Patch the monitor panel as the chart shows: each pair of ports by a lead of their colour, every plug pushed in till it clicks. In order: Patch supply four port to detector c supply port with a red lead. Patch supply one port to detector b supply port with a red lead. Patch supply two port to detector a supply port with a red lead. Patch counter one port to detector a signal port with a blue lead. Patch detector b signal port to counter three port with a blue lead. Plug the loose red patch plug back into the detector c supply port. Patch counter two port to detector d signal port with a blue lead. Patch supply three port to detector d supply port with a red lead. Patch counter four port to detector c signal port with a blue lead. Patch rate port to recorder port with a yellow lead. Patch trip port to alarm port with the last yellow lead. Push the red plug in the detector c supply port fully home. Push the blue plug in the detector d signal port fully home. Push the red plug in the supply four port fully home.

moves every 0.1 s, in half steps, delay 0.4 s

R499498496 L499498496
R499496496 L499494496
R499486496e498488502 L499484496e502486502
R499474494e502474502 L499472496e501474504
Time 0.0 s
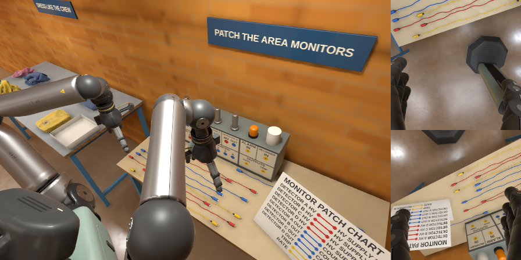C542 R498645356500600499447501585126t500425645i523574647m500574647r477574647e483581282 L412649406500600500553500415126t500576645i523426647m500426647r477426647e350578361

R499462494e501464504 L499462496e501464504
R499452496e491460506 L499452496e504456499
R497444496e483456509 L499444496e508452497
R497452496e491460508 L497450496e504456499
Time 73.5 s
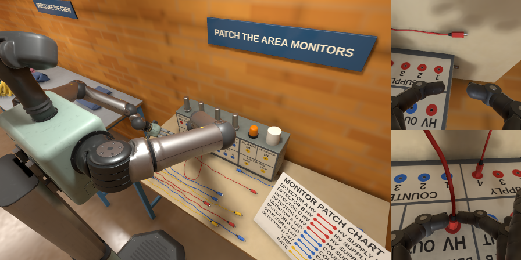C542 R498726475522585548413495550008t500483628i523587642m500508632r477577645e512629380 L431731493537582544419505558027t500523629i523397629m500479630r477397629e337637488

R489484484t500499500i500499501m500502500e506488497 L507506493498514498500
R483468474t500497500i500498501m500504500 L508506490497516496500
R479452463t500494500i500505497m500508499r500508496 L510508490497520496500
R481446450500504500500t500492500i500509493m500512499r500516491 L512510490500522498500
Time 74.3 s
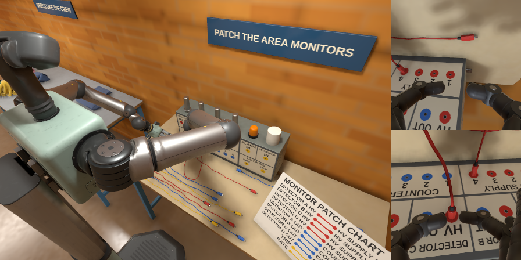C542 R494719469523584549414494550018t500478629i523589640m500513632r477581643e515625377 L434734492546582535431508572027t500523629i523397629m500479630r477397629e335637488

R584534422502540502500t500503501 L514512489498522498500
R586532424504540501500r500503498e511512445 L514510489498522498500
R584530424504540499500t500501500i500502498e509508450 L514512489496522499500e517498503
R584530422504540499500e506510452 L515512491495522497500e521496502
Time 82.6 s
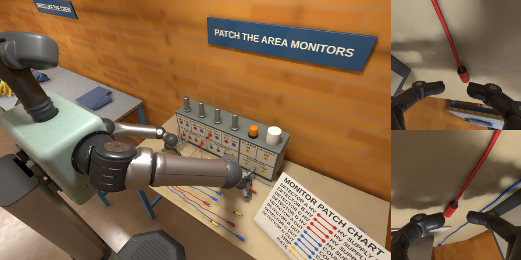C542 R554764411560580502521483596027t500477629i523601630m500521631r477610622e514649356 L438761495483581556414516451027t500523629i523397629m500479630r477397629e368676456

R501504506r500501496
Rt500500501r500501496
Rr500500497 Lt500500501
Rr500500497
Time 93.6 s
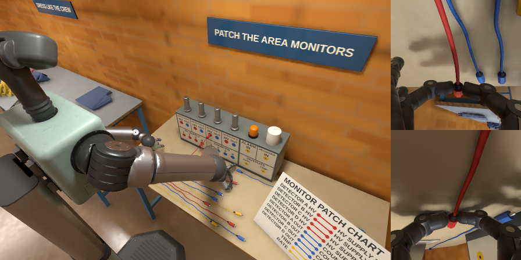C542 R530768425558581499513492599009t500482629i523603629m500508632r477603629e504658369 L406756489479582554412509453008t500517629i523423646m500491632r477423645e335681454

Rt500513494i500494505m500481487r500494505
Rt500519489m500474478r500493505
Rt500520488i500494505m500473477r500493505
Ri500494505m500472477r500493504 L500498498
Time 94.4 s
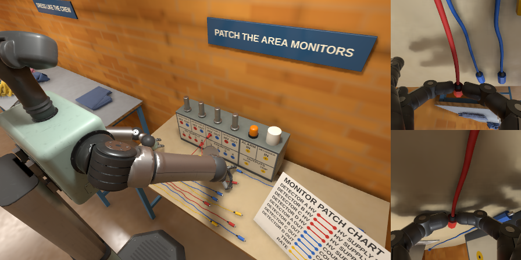C542 R530768426558581500513491599009t500482629i523600631m500508631r477590639e504658369 L406756489479582554412509453008t500517629i523423646m500491632r477423645e335681454

R488436492500492500500t500518489i500493505m500475480r500498501 L453486431502522500500
R483432487500490498500t500514491i500493505m500479485r500497501 L448486422500524500500t500489493m500516490
R473440474500486498500t500511493m500483489 L449484419500528500500
R462458458498484500500t500513491m500481486 L458486424500530500500t500487491i500499499m500519487
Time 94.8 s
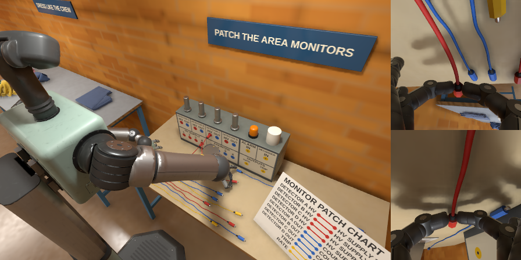C542 R529764426558582501511491599008t500482630i523595636m500508632r477582644e506656368 L402754483482582555410509458008t500517629i523423646m500491632r477423645e330681453

R448478432498480500500t500515490i500499500m500478483r500498501e523484447 L487488447500534502500t500486490m500522484
R436492412500478500500t500517489i500501499m500476480r500499500e522484437 L523490478498536502500t500484489m500525481
R430500401500478500500t500518488m500473478e521482433 L554494509498536502500t500483488m500527478
R430502401500478500500t500520486m500471475e518476442 L572496528500534502500t500482487m500530475
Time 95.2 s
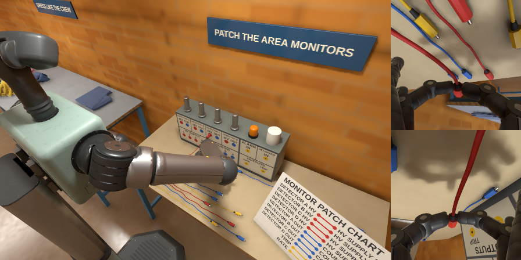C542 R525751422558581506502491600008t500482630i523588641m500508632r477578645e512651361 L392751467494581558403509477008t500516629i523423646m500490632r477423645e319674458

R436500410500478500500t500519487m500472476e518468462 L571498534500530502500m500530474e573462548
R442500421500480500500t500517488i500504498m500475479e517464479 L564498531498526502500e569458545
R447496438500480500500t500514491i500502499m500479484r500497501e515460505 L562498532498526500500t500484489i500501501m500528476e566450539
R450486482500472500500t500510494m500484489e514454546 L569496537500528500500t500483488m500530473e568442543
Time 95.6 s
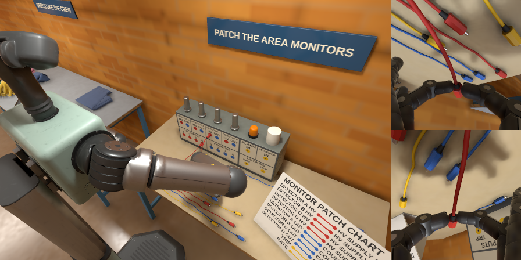C542 R510749403556581515486491599008t500482629i523585643m500508632r477577645e517647347 L399749464509581558400508504008t500516628i523422645m500490633r477423645e324666469

R461474533498464500500i500501499r500498501e507452576 L578496541500532502500
R481468578498464498500t500511493m500483488r500501500e502466559 L583496544500534502500t500483489
R496468604498466498500i500502499e502486514 L581498545498534500500m500531472
R501468611498468500500t500513492m500481486r500502499e502500489 L576498542498532500500
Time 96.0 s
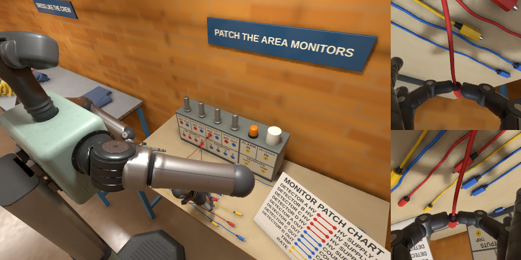C542 R498748388553581524470491595008t500483630i523587642m500508632r477576646e521639342 L414749471520581555403507524008t500515628i523422645m500490633r477423645e339657479

R501464611498468500500t500511493m500483488 L572500538500528500500
R502462613500468498500t500513492m500480486 L559508536502522500500
R502462617500468498500t500515491m500478483e494470556 L547516538500514500500e538494495
R501468611498470500500t500514491m500479484e492470556 L535520539500508500500e533500492
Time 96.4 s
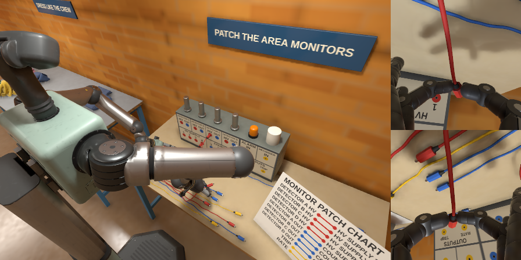C542 R495742407545581536446493584008t500482629i523585643m500508632r477576646e522632353 L432749481532582548412506548008t500515628i523423646m500490633r477423645e354645485

R501470599498474500500t500515491m500478483e490474548 L526520534
R501474573500480500500t500511493m500483488r500499501e490478538 L519518525t500485491m500529474
R499484543500488500500t500510494m500484489e494488523 L511512514t500488493i500501500m500526478r500501500
R499490520502494500500 L505506505t500489494m500525479
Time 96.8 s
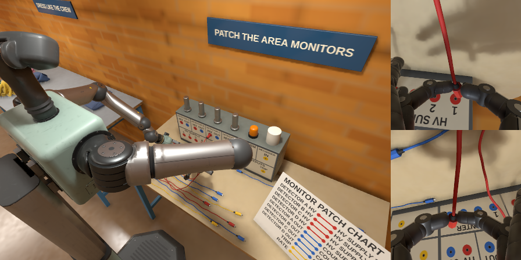C542 R495735432536582545428494569008t500483629i523587641m500508632r477577645e521628359 L445752489538582544420505560008t500515628i523423646m500490634r477423645e363641485

Rr500501500 Lt500492496i500502501m500520484r500502501
L498498498t500493497m500518486r500501501
Li500499500r500499500
Lm500517487
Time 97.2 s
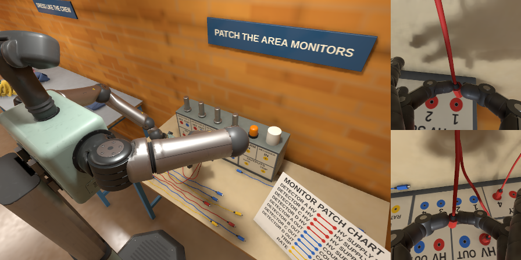C542 R496731447530582549419495559008t500482629i523587641m500508632r477577646e520624367 L449756495538582544420505560008t500515628i523424646m500490633r477423645e367642483

hold
R498498498 L503494504498502500500
L509488515498504500500t500490494i500499499m500515490
L512484524498504500500
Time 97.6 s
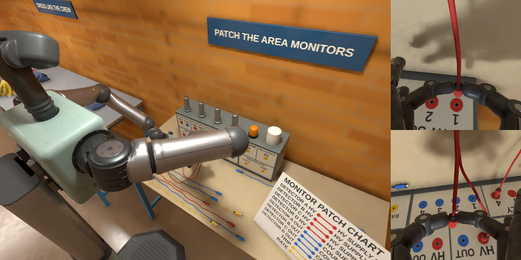C542 R496730447530582549419494558008t500482629i523587641m500508632r477578646e520624367 L449756495538582544420505560008t500517630i523424646m500491632r477424646e367643483

L515486526496504501500
L514488524
L513492518
L511496514
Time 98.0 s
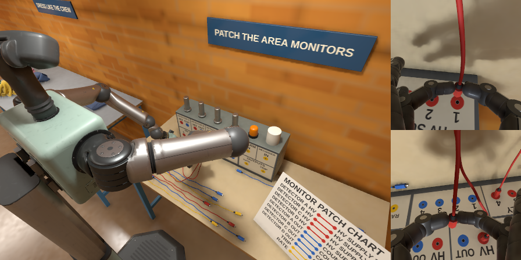C542 R496730447530582549419494559008t500482629i523587641m500508632r477578646e520624367 L451754497539582542422505562008t500517630i523423646m500492631r477423646e367642483

L508498513
L506498509
L506498509
L505496507t500489493m500516489
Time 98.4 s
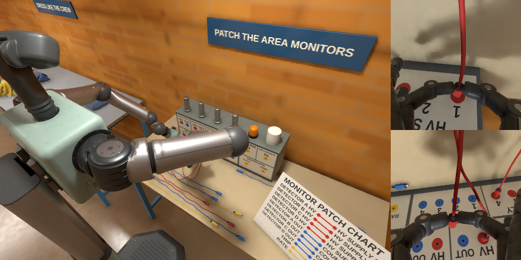C542 R496731447530582549419494559008t500482629i523587641m500508632r477578646e520624367 L454753502539583540422506563008t500517630i523423645m500492631r477423646e368640484

L505496505t500487491m500519487
Lt500485490m500521485
Lt500483489m500524482
Lt500482487m500526479
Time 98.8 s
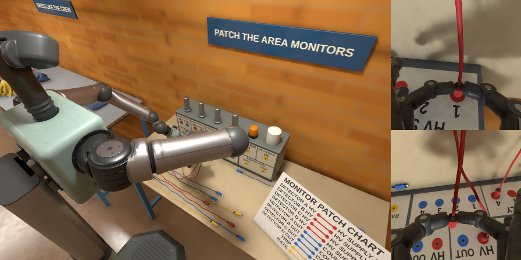C542 R495730447530582549419494558008t500482629i523587641m500508632r477578646e520624367 L455753504539583540422506563008t500517630i523423645m500492631r477423646e370641483

L505496505t500480485m500528476
L508496509m500528477
L510494510
L511494514
L513494516
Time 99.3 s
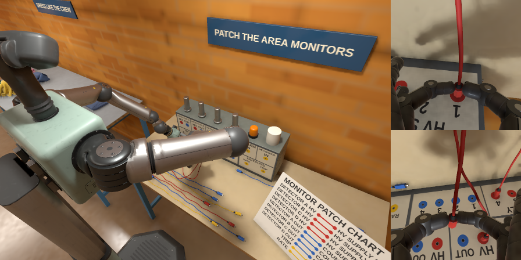C542 R496730447530582549419494559008t500482629i523587641m500508632r477578646e520624367 L456753504539583540422506563008t500517630i523423645m500491631r477423646e370641483

L513494514
L510492512
hold
hold
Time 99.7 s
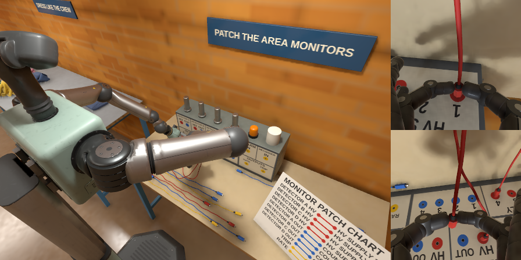C542 R495730446530582549419494558008t500482629i523587641m500508632r477578646e520624367 L456753505539583540422506563008t500517630i523423645m500491631r477423646e370641483

R493498505500498500500 L505494507t500488493m500518489
R486496511 L500496502t500499499m500502499
R476494514498498500500 L498498498t500501500m500499500
R469490520498496500500 L495496493e504494501
R458486528500494500500 L489484484t500501500
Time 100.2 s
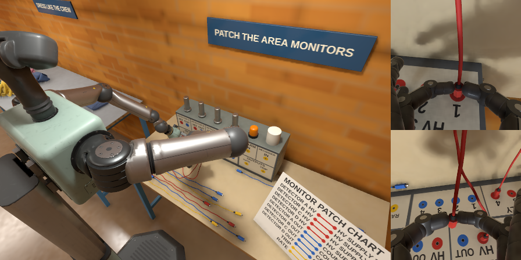C542 R495730446530582549419494559008t500482629i523587641m500508632r477578646e520624367 L456753505539583540422506563008t500517630i523423645m500491631r477423646e371641482

R451484531500494500500 L481468475t500502500i500497499m500497500r500497499
R445484534500494500500e474504549 L472454468t500505500i500492496m500493500r500491496
R442482539500494500500e471502554 L463444462500496500500t500507499i500484491m500490499r500485492
R442482541500494500500e468502552 L447446463500488500500i500484490m500490499r500483489
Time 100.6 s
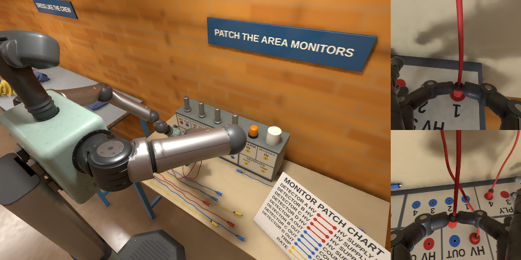C542 R491730450529582549418495557008t500482629i523587641m500508632r477578646e518624371 L456753505539583540422506563009t500518630i523423645m500491631r477423646e370641483

R442484539498494500500 L429452466500476502500t500503500i500485490m500494500r500485489
R444484538498494500500 L412466473500464502500t500499500i500490493m500497500r500489492
R448486540500494500500 L399478477502454500500t500499500i500493495r500493494e457518499
R459494542500494500500 L391484482502448500500e462530494
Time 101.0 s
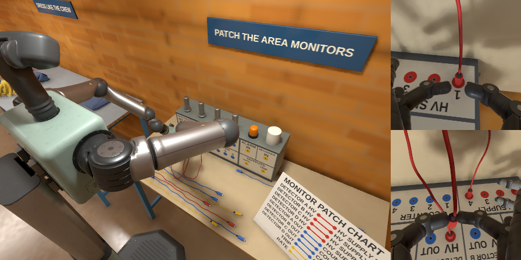C542 R480726458526582551415494553008t500482629i523587641m500508632r477578646e513625380 L451744498539583541422506562019t500521630i523415642m500485631r477415642e364635487

R471502544500494500500 L390484485502446502500i500498498r500499499e470542489
R488508537 L396486488502450502500r500496496e481542485
R502512532 L402488487502452502500r500496496e504524489
R510514523 L418490486500458502500r500496496e548472506
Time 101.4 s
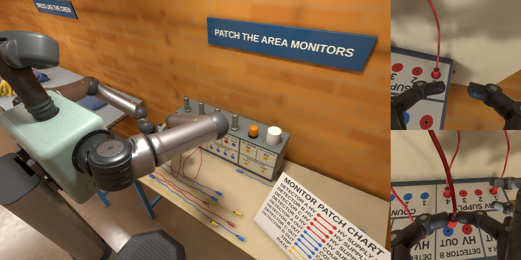C542 R468723467524583551413495549008t500482629i523587641m500508632r477578646e506626390 L432736493528583549409506541027t500523629i523399631m500479631r477398630e353635489

R513512516 L431490488501464504500i500497497e580430516
R512510512 L436488495503466504500e581422512
R510508510 L442490494503470504500e560442506
R508508509 L450492494503476504500e539464501
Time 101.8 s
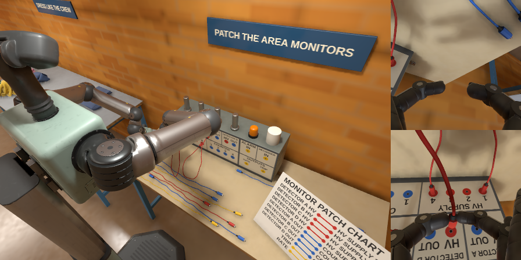C542 R465725476522583552412495546008t500482629i523587641m500508632r477578646e501628396 L410733490509582556400507506027t500523629i523399631m500479631r477400632e347641487

R503504506 L465494496500484502500e522478498
L485498496500492502500e510492500
R500498498 Le508500499
hold
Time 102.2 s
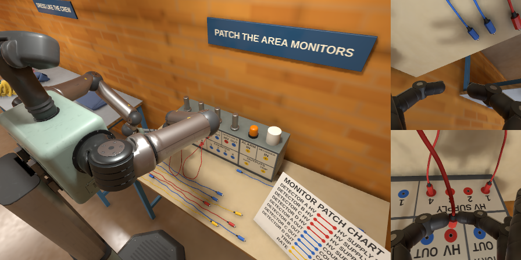C542 R467728480522583552412495546008t500482629i523587641m500508632r477578646e500629397 L396731489495582557402506483027t500523629i523399631m500479631r477400632e361627490

hold
hold
R499498496
R501498496 L499496496
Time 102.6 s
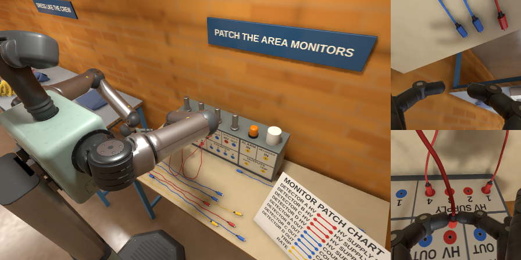C542 R467729481522583552412495546008t500482629i523587641m500508632r477578646e499629397 L391731488490582557403505476027t500523629i523399631m500479631r477400632e364625490

R501498496
hold
hold
R500498500
R508492509
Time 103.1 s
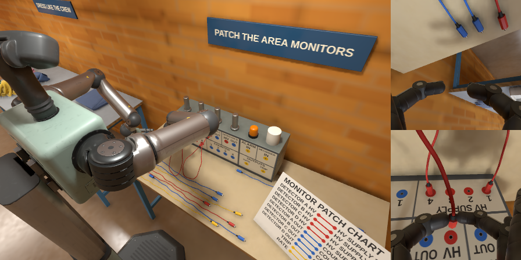C542 R468729481522583552412495546008t500482629i523587641m500508632r477578646e499629397 L391730488490582557403505475027t500523629i523399631m500479631r477400632e364625490

R516486520
R521484525
R521486525
R516490522
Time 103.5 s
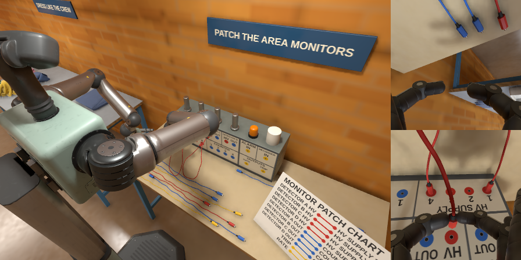C542 R468729481522583552412495546008t500482629i523587641m500508632r477578646e499629397 L391730488490582557403505475027t500523629i523399631m500479631r477400632e364625490

R513494518
R510496512
R508498509
R508498509
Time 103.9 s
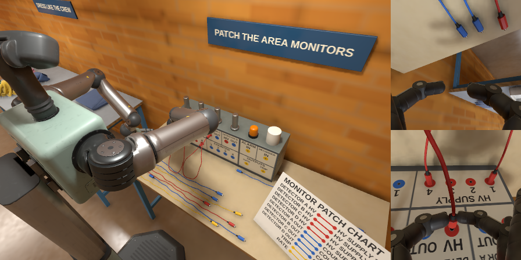C542 R472726486522583552412495546008t500482629i523587641m500508632r477578646e499628398 L391730488490582557403505475027t500523629i523399631m500479631r477400632e364625490

R508498509e493496507
Rt500512493m500482487r500500499
R505496505t500514492m500479484 L500500498
Rt500515490m500476481
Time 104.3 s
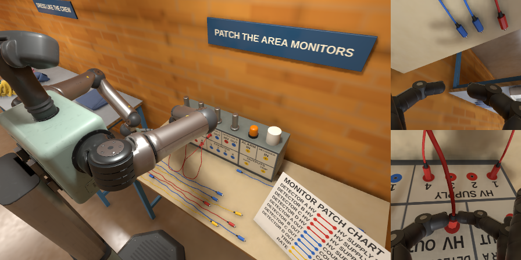C542 R475726489522583552412495546008t500483629i523587641m500508632r477578646e498628399 L391730488490582557403505475027t500523629i523399631m500479631r477400632e364625490

Rt500517489m500474479
Rt500520487m500471475
R505496507m500471474
R508496509
R508496511t500519487
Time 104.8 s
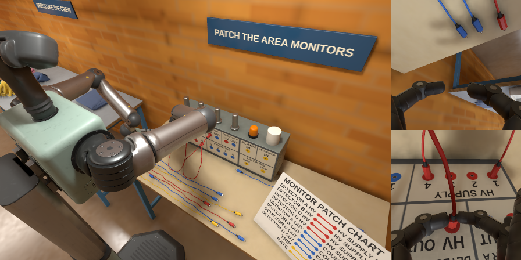C542 R475726490522583552411495546008t500483629i523587641m500508632r477577645e498627399 L391730488490582557403505476027t500523629i523399631m500479631r477400632e364625490

R510496512
R510496512
R508496511
R508496511
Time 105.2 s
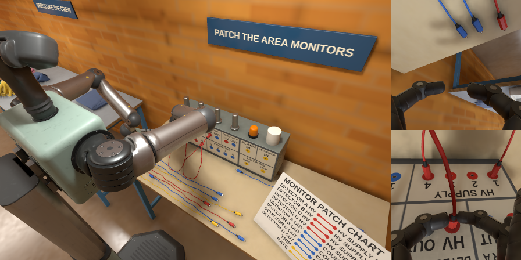C542 R475726490522583551411495546008t500483629i523587641m500509632r477578645e497627399 L391730488490582557403505475027t500523629i523399631m500479631r477400632e364625490

hold
hold
hold
R503496506t500510495m500483489 L498502498500498498500e502494502
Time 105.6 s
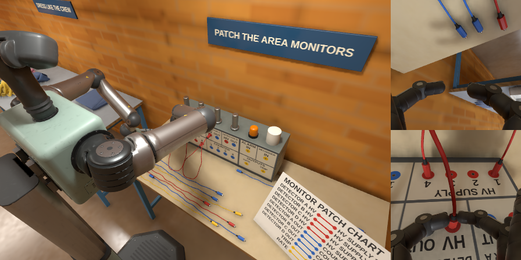C542 R476726491522583551411495546008t500483629i523587641m500509632r477578645e497627400 L391730488490582557403505475027t500523629i523399631m500479631r477400632e364625490

R500498498t500500501i500501500m500499500 L495504497e510492498
R497498496t500499500m500501500 L493504495500498500500e514492498
R494496491 L488506492500498500500e512494498
R489484484t500499499m500502500 L484508489500496500500
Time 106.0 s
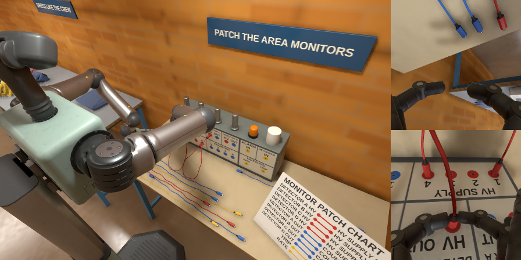C542 R476726491522583551411495546008t500483629i523587641m500509632r477578645e497627400 L391730488490582557403505475027t500523629i523399631m500479631r477400632e364625490

R483468474t500498500m500502500r500502499 L481510487500496500500
R477454463t500496500i500507496m500507499r500511495 L480512487502494500500
R475448452500502500500t500493500i500511492m500510499r500514493e518472489 L477514486502494498500
R482460432500510500500t500493500i500511492m500510499r500516490e520480484 L477516484500492498500
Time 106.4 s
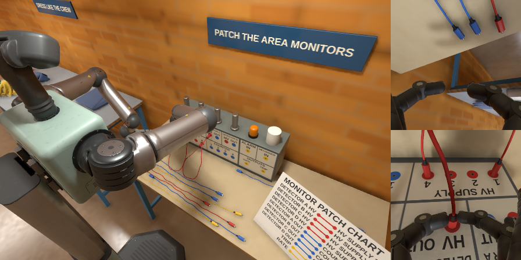C542 R475726490522583552412495546009t500482629i523587641m500509632r477578645e498627399 L389732487489582556404506473027t500523629i523399631m500479631r477400632e367623489

R493480414500520500500t500496500i500509493r500513491e519496480 L475518484500492498500
R507508401500528500500t500499500i500505495r500511492 L473520484502492500500
R518530393498532498500t500501500i500503497 L471522483502492500500
R524542392498534498500t500502500i500502498r500503497 L473522484500492498500
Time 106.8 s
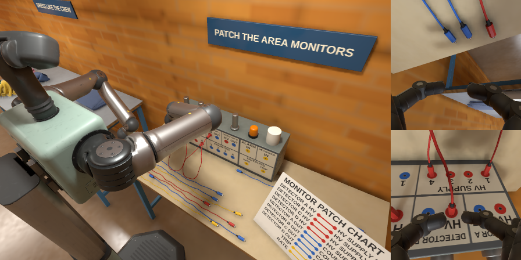C542 R470716482523582552412494548021t500478629i523595636m500516631r477589639e502623397 L385735485488582556405507469027t500523629i523399631m500479631r477400632e366626489

R526544392500536498500i500504496r500501499 L473522486500490498500
R524544392500536498500i500504496r500501499e498534488 L476522488502488500500
R522544393500536498500e488504514 L480524487502488500500
R522544393498536498500e480484534 L484524491500488498500
